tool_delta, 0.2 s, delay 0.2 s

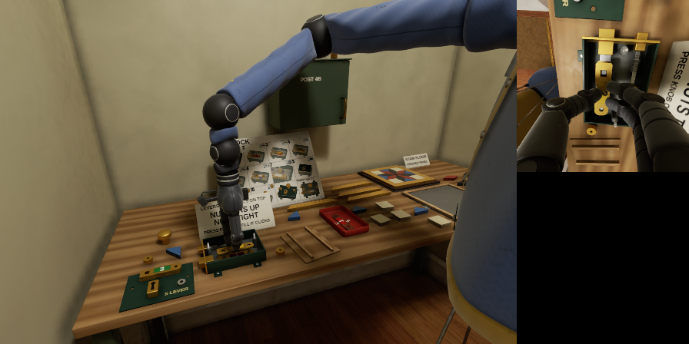R -88 426 617, 2 100 -5, -28 6 96, 6, tips 0 -13 176, 15 15 178, -15 15 178. Base. Camera 484, -2 34 94, 100 5 0

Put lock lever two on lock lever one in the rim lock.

R501500502500500500494t500535479i500472485m500473486
